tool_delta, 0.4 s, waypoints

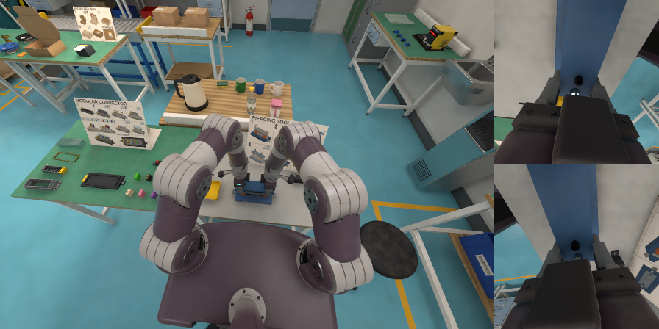R 110 825 384, 0 100 0, 10 0 99, 56. L -33 825 399, 0 100 0, -10 0 -99, 56. Base. Camera 920, 0 84 54, 100 0 0

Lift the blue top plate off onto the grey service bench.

R500500492500500500490 L500499491499499499490 B501500500
